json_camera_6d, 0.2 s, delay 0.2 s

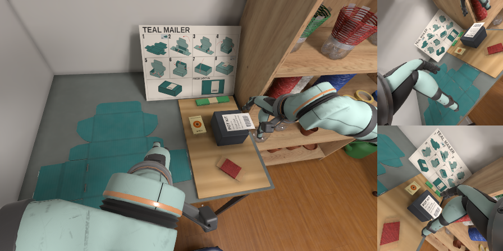R 183 -14 536, -11 56 82, -21 -82 53, 81, tips 13 -10 103, 18 89 104, 3 90 105. L -57 102 378, -11 56 82, 4 83 -56, 81, tips 13 10 103, 18 -89 104, 3 -90 105. Base. Camera 654, 11 -56 -82
{"right": {"position": [0.183, -0.014, 0.536], "rotation": [-0.972, 0.116, -0.206, -0.210, -0.821, 0.531], "gripper": 0.081, "thumb": [0.013, -0.010, 0.103], "index": [0.018, 0.089, 0.104], "middle": [0.003, 0.090, 0.105]}, "left": {"position": [-0.057, 0.102, 0.378], "rotation": [0.993, 0.030, 0.115, 0.039, 0.830, -0.556], "gripper": 0.081, "thumb": [0.013, 0.010, 0.103], "index": [0.018, -0.089, 0.104], "middle": [0.003, -0.090, 0.105]}, "base": [0.000, 0.000, 0.000]}

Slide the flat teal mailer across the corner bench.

{"right": {"position": [0.184, -0.014, 0.536], "rotation": [-0.972, 0.115, -0.207, -0.210, -0.822, 0.530], "gripper": 0.081, "thumb": [0.013, -0.010, 0.103], "index": [0.018, 0.089, 0.104], "middle": [0.003, 0.090, 0.105]}, "left": {"position": [-0.017, 0.106, 0.380], "rotation": [0.993, 0.094, 0.066, -0.041, 0.826, -0.562], "gripper": 0.081, "thumb": [0.013, 0.010, 0.103], "index": [0.018, -0.089, 0.104], "middle": [0.003, -0.090, 0.105]}, "base": [0.019, 0.008, 0.074]}
